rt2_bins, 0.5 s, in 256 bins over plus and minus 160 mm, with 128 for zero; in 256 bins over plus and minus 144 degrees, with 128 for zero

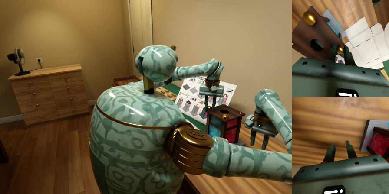R 496 -221 141, 0 -2 -100, -16 99 -2, 33. L 483 36 223, -1 2 -100, -54 84 2, 24. Base. Camera -220 -542 660, 45 80 -39, 86 -51 -6

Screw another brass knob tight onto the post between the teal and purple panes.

0 128 128 128 128 128 128 177 129 130 128 127 129 71 218 128 128 128
